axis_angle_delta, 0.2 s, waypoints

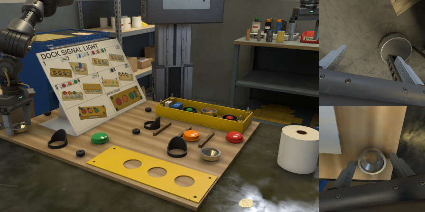R 447 -680 31, 0 0 -100, 89 -46 0, 78. L 321 462 284, 0 0 -100, 0 -100 0, 110. Base. Camera 1487 -401 458, -92 19 -34, 20 98 0

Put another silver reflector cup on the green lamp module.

right position: 0.0 0.0 0.0; gripper: 5.4
left position: 0.0 0.0 0.0
base: 0.0 0.0 0.0
